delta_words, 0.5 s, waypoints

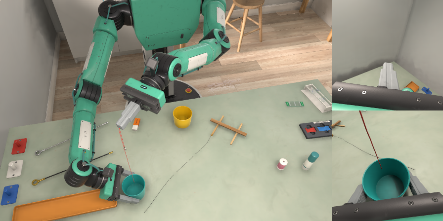R -129 890 392, 82 57 -2, -2 0 -100, 76. L -125 533 408, -52 16 -84, -85 0 53, 0. Camera 1722, -2 77 64, 100 3 0

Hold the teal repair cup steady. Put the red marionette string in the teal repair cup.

R down 2 tipaway 0 close 6 L right 0
